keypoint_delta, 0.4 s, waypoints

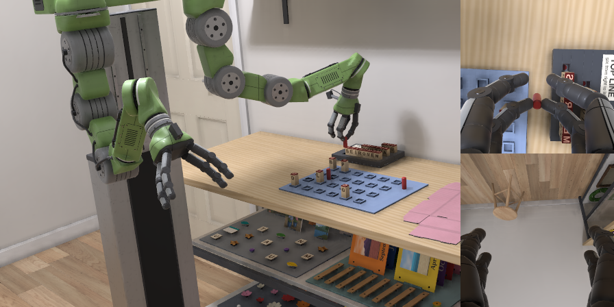R -115 435 1257, 44 71 -55, 78 0 63, 126, tips 18 -74 147, 18 74 147, -18 74 147, -18 -74 147. L 325 605 2156, -21 96 20, 73 2 68, 21, tips 18 19 146, 18 -19 147, -18 -12 145, -18 13 145. Base. Camera 1518, -3 28 96, 99 10 0

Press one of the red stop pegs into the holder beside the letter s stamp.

R500500500500500500500500500 L502507580501500503501501503t500500500i500500500m500514494r500486494 B500500500
